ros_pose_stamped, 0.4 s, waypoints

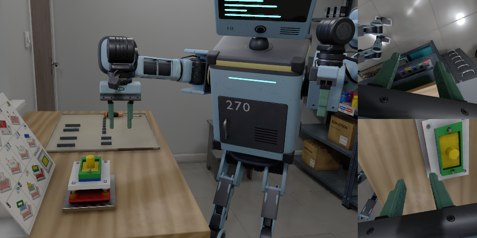R 578 -275 219, 0 0 -100, 58 -81 0, 39. L 381 246 295, 1 0 -100, 100 -1 1, 56. Base. Camera 1351 244 491, -88 -39 -26, -41 91 5
right_pose: {position: {x: 0.5777, y: -0.2750, z: 0.2185}, orientation: {x: 0.952, y: 0.306, z: -0.001, w: 0.000}}
right_gripper: {position: 0.0387}
left_pose: {position: {x: 0.3807, y: 0.2460, z: 0.2954}, orientation: {x: 0.712, y: 0.702, z: 0.003, w: 0.003}}
left_gripper: {position: 0.0555}
base: {forward: 0.0000, left: 0.0000, turn_left: 0.000}

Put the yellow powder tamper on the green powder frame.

right_pose: {position: {x: 0.5760, y: -0.2728, z: 0.2195}, orientation: {x: 0.952, y: 0.306, z: -0.002, w: -0.002}}
left_pose: {position: {x: 0.3807, y: 0.2460, z: 0.2948}, orientation: {x: 0.712, y: 0.703, z: 0.003, w: 0.002}}
base: {forward: 0.0001, left: -0.0002, turn_left: 0.000}
